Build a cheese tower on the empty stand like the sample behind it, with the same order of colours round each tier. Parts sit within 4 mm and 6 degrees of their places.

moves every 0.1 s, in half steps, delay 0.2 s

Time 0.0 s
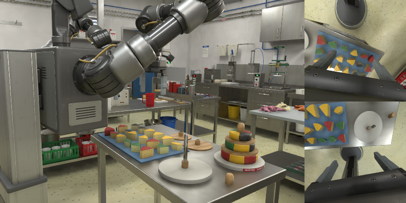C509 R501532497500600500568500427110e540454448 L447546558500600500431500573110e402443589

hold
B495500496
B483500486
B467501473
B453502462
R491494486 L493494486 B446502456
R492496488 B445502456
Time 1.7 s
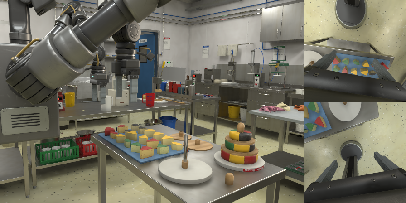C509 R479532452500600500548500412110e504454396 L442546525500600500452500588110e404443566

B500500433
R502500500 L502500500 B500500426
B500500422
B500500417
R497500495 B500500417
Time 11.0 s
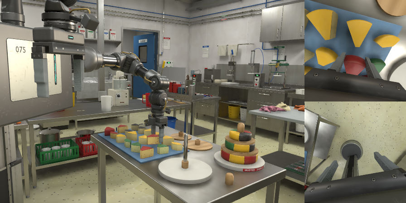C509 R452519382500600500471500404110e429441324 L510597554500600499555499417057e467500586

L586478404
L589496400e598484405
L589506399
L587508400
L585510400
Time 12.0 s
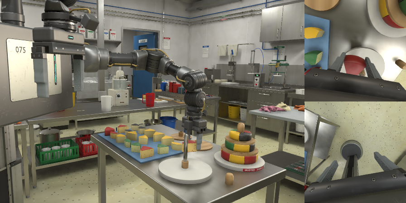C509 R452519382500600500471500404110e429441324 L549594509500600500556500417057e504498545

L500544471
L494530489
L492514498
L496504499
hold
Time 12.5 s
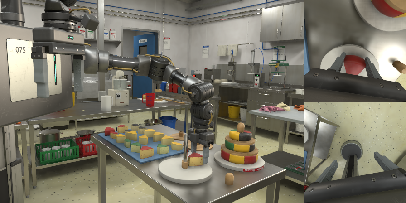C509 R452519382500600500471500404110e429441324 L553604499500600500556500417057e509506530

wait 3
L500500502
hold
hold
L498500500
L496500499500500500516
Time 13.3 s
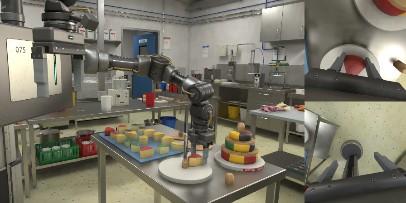C509 R452519382500600500471500404110e429441324 L553604499500600500556500417057e508506531

hold
hold
L498500500
L498498500
L500482500
L500458500
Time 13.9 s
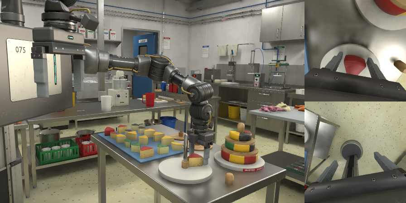C509 R452519382500600500471500404110e429441324 L552604499500600500556500417073e508506531

L497420505e497444522
L489394514
L477394530
L463418549500498500500e471442567
L448460573500494500500
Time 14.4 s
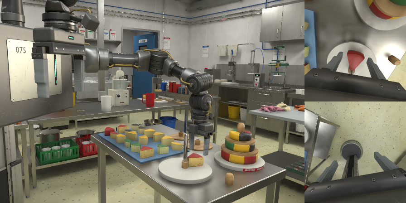C509 R453519382500600500471500404110e429441324 L551591500500600500556500417073e507497535

L438490591500492502500
L426510605502490502500
L423512610500490502500
L418512613500488500500
L418510613500488500500e413510602
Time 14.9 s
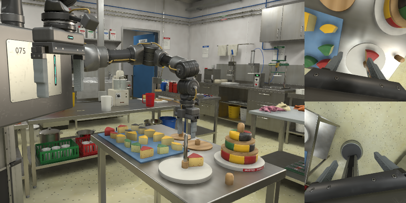C509 R452519382500600500471500404110e429441324 L538581518500600500560500420073e497490556

L419510611500486500500
L421510612500486500500
L421510612502486502500
L421508612502486502500
L420506614500484500500
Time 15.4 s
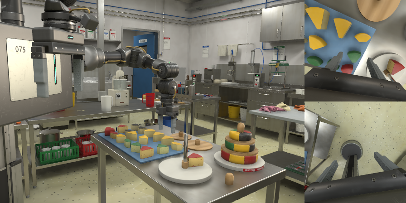C509 R452519382500600500471500404110e429441324 L518584545501600500568499427073e474494581

L419506611500484500500
L419506611500486500500
L421504610502486500500e388520535
L421502612502486500500e394502528
L418500613502486500500e399478521
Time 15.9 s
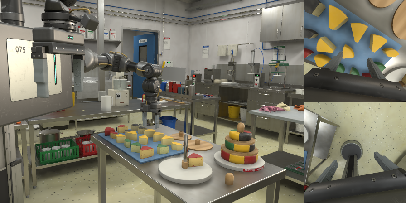C509 R452519382500600500471500404110e429441324 L498586572500600500577499436073e446502596

Re502500500 L418496613500488500500e411456514
L421492612500490500500e423440506
L420492614502490500500e438434501
L423492612502492500500
L424504608
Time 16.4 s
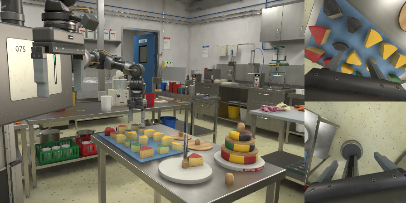C509 R452519382500600500471500404110e429441324 L478586599500600499583500445073e422496600

L427520601500498500500
L442540580
L462552553
L485550523
L496536507
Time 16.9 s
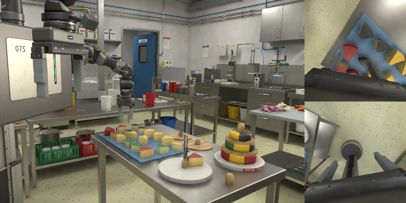C509 R452519382500600500471500404110e429441324 L460588624500600500585500448073e413489600

L500518500
hold
hold
L502522498
L504544499e516526501
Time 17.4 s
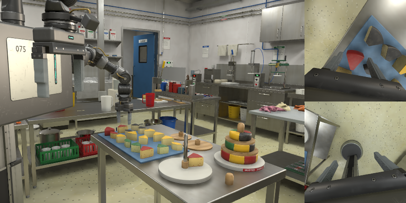C509 R452519382500600500471500404110e429441324 L458596627500600500585500448073e415492600

L504554499
L502544500500500500482
L498526500
hold
L500500498
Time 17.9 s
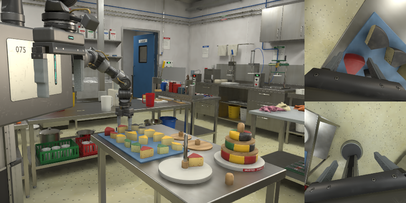C509 R452519382500600500471500404110e429441324 L459605627500600500585500448073e418496600

L500496498
L502480498
L502460492
L504436462500502500500
L507424428500506500500
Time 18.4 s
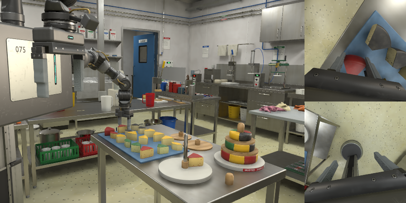C509 R452519382500600500471500404110e429441324 L459605627500600500585500448057e418496600

L514434395500516500500e458474497
L519460373500526500500e480490498
L522484361500534500500
L524498360500538500500
L524502362498542502500
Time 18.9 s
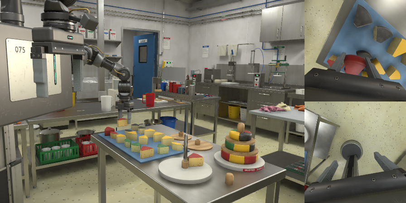C509 R452519382500600500471500404110e429441324 L461591609500600501580500440057e410490599

L524504362498544502500e554518504
L524502360498548502500e574526499
L527502363498550500500e587528496
L527504363498552500500
L529502365500554500500
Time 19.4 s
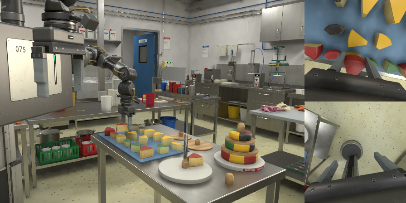C509 R452519382500600500471500404110e429441324 L468591576500600501554501416057e421492600

L533502366500556502500
L537500367500556502500
L539500367498556500500
L541500368498556500500e652536410
L543500368498556502500e652510394
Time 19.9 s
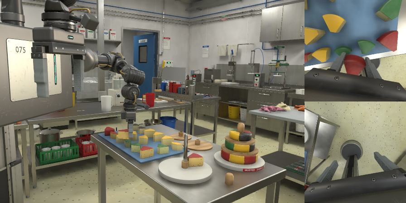C509 R452519382500600500471500404110e429441324 L476591543500600501511501401057e452502593

L548498371500554500500e647486376
L554496374500552500500e632460371
L559496376500552500500e613454363
L571492380500552500500e593446364
L575492387500550500500e570462376
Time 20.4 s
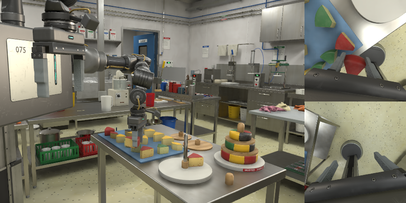C509 R452519382500600500471500404110e429441324 L487592512500600500465500406057e488503568

L588490396498546500500e550474390
L598488406498542500500
L613486420498538500500
L620490436500534500500
L629492444500528500500
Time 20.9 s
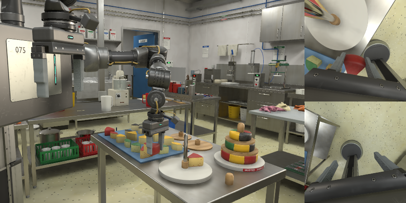C509 R452518382500600500471500404110e429441324 L508589485500600500431500428057e506494539

L627502452500520500500
L621524462e515516413
L605546476e513534421
L571564495498500498500e509550451
L534572511
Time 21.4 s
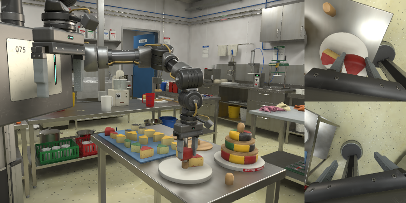C509 R452519382500600500471500404110e429441324 L538590472499600500417499444057e511494519

L506560522
L496540518
L496518511
hold
hold
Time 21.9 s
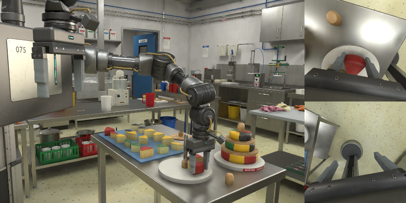C509 R452519382500600500471500404110e429441324 L547603473500600500417499445058e512504513

hold
hold
L500500502
hold
hold
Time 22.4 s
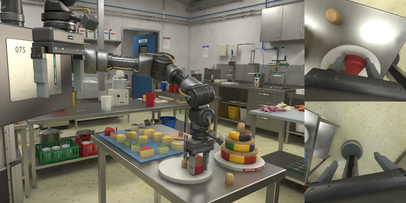C509 R452519382500600500471500404110e429441324 L547604473500600500417500444057e512505513

hold
L500500500500500500516
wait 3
L500500500
hold
L500494500
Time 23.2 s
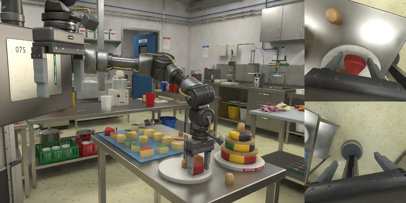C509 R452519382500600500471500404110e429441324 L547604473500600500417500444073e512505513

L501478496500498500500
L507454495500496500500
L512420503500492500500
L517406526500484500500
L517418563502470500500
L514450597502458500500
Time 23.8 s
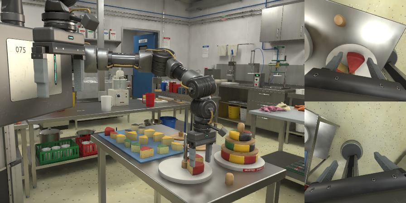C509 R452519382500600500471500404110e429441324 L549593473500600500419500441073e512500514

L511480619500444500500
L506500626500436500500
L497510626500432500500
L490510623500428500500
L485508619500426500500
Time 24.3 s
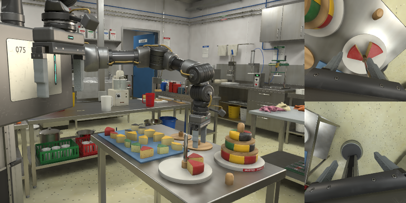C509 R452519382500600500471500404110e429441324 L551585498500600500450500413073e508494532

L479508618500424500500e460494583
L473508617500426500500e456492583
L467508618500428500500e450498581
L463508617502428500500
L458510618502430500500
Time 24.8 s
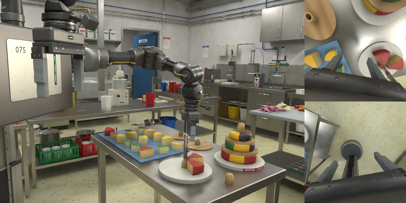C509 R452519382500600500471500404110e429441324 L546587527500600500511500401073e499495554

L452510619500436500500
L449510616500446500500
L445508613500456500500
L450512602500470500500
L459520577500484500500
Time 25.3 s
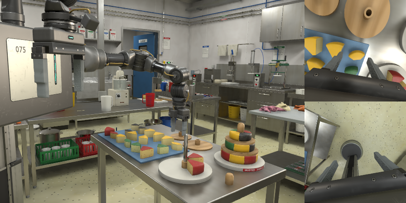C509 R452519382500600500471500404110e429441324 L534589556500600500560500420073e483498573

L473528551
L489528524
L496524507
hold
hold
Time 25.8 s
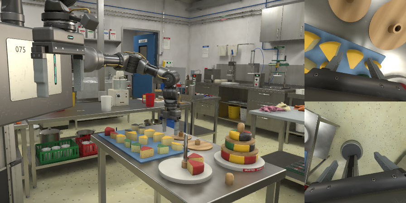C509 R452519382500600500471500404110e429441324 L527595570500600500568500427073e473500582

hold
L500500500
hold
L500508500
L500528500
